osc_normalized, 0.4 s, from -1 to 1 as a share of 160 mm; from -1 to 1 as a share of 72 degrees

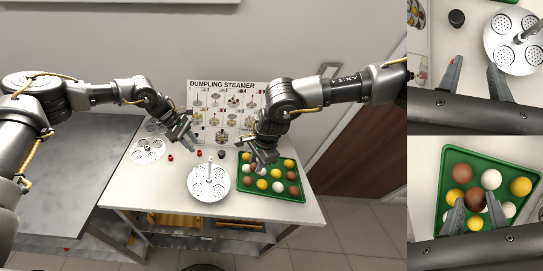R 495 -151 92, 1 0 -100, 92 38 1, 32. L 565 88 97, -14 -60 -79, -97 22 0, 38. Base. Camera 132 7 583, 71 7 -70, 9 -100 0

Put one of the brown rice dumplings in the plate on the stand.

[-0.316, 0.473, 0.072, 0.000, -0.003, -0.062, 0.43, 0.129, -0.027, -0.170, 0.032, -0.002, 0.066, 0.31, 0.000, 0.000, 0.000]
